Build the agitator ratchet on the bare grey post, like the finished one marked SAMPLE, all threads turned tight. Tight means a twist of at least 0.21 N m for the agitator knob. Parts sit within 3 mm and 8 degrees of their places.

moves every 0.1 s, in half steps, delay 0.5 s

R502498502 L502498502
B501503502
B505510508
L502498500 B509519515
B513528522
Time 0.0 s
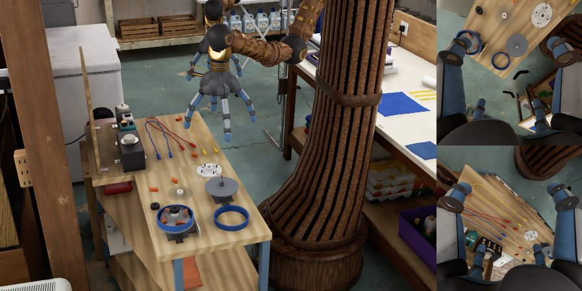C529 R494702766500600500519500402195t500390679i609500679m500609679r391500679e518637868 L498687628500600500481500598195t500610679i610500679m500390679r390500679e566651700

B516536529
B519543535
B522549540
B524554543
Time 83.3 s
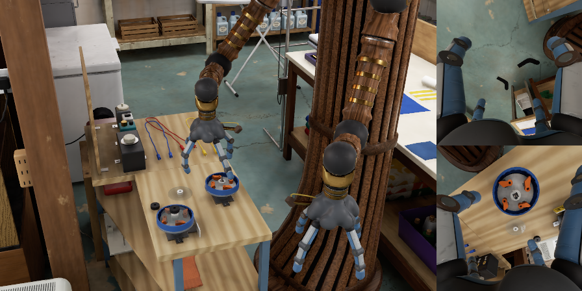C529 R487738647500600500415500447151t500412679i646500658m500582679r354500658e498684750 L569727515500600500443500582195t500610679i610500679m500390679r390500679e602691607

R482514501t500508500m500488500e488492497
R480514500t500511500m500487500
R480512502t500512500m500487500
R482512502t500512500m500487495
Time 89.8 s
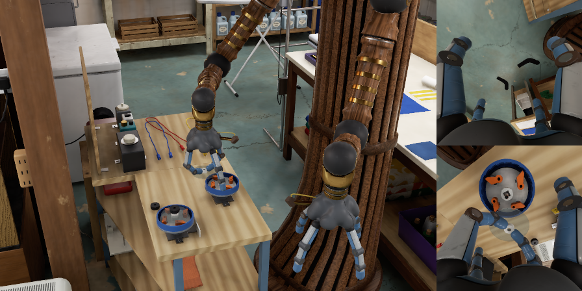C529 R487744642499600499415499447017t500482663i621500675m500519662r379500675e497683746 L569727515500600500443500582195t500610679i610500679m500390679r390500679e602691607

R502514504e496498500
R500506504
hold
hold
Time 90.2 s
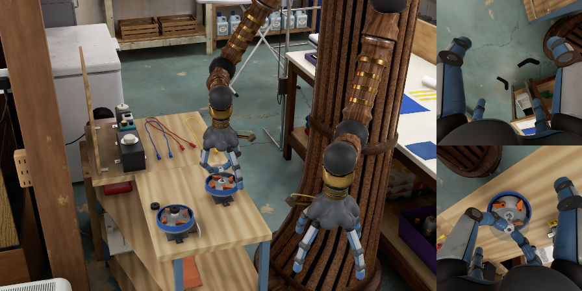C529 R500743640500600500415500447017t500482663i621500675m500519662r379500675e502686744 L569727515500600500443500582195t500610679i610500679m500390679r390500679e602691607

hold
hold
R502500502
R502502502
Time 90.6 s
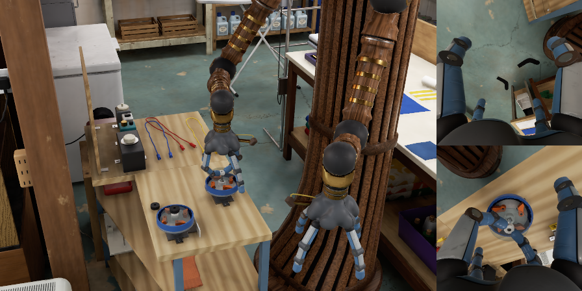C529 R500746640500600500415500447017t500482663i621500675m500519662r379500675e503687744 L569727515500600500443500582195t500610679i610500679m500390679r390500679e602691607

R502504502
R500508502
R500510502
R502508502
R502508502
R502508504
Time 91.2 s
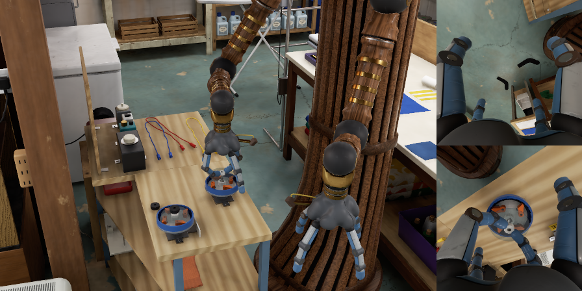C529 R500746640500600500415500447017t500482663i621500675m500519662r379500675e503687744 L569727515500600500443500582195t500610679i610500679m500390679r390500679e602691607

R502508504
R502510502
R502510502
R502508502
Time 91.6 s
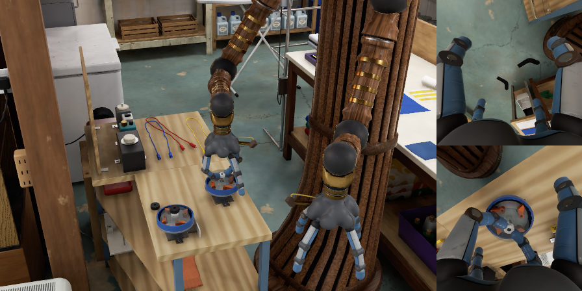C529 R500749640500600500415500447017t500482663i621500675m500519662r379500675e504687744 L569727515500600500443500582195t500610679i610500679m500390679r390500679e602691607

R500508502
R500506504
R502502504
hold
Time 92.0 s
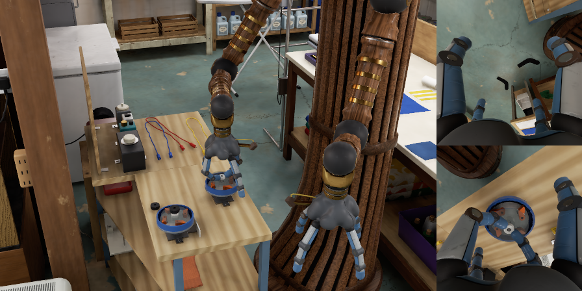C529 R500751640500600500415500447017t500482663i621500675m499519662r379500675e505687744 L569727515500600500443500582195t500610679i610500679m500390679r390500679e602691607

hold
Rm501496498
Rt500501499m500499499
Rt500499500m500501500
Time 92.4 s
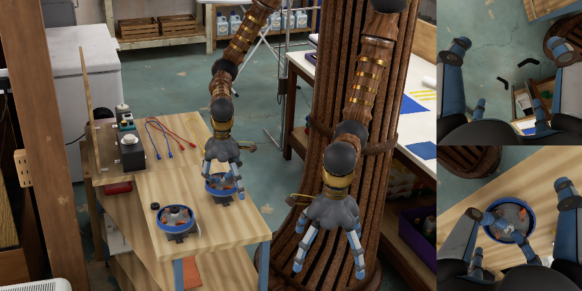C529 R500753640500600500415500447017t500482663i621500675m499519662r379500675e505688744 L569727515500600500443500582195t500610679i610500679m500390679r390500679e602691607

Rt500498500m500501500
Rt500498500m500502500
Rt500497500m500503500
Rt500496500m500505500
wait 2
Rm500501500
R500498502
R500490502
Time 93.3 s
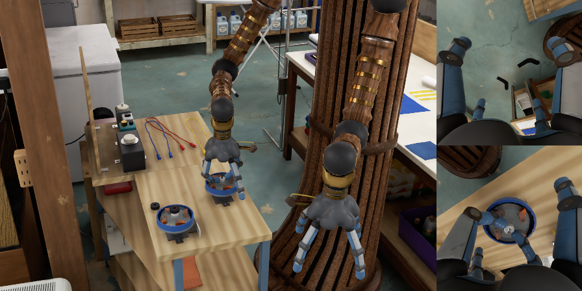C529 R500753640500600500415500447022t500480662i621500675m499521662r379500675e505688744 L569727515500600500443500582195t500610679i610500679m500390679r390500679e602691607

R500480504t500499500i508500495m500499500r492500495
R502468504i516500490r484500490
R502462502i516500490r484500489e485490493
R500470502t500499500i514500490m501500500r485500489
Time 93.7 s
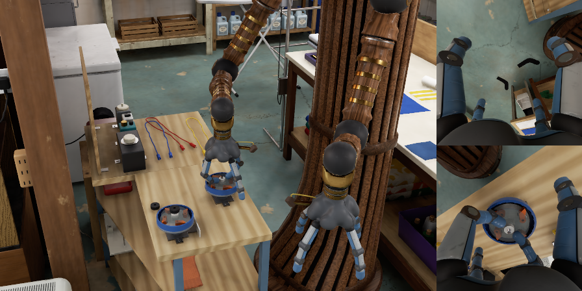C529 R500753640500600500415500447029t500477662i621500675m499525662r379500675e505688744 L569727515500600500443500582195t500610679i610500679m500390679r390500679e602691607

R500480502i511500492r489500492
Rr492500494
Ri505500496
Rr499500499
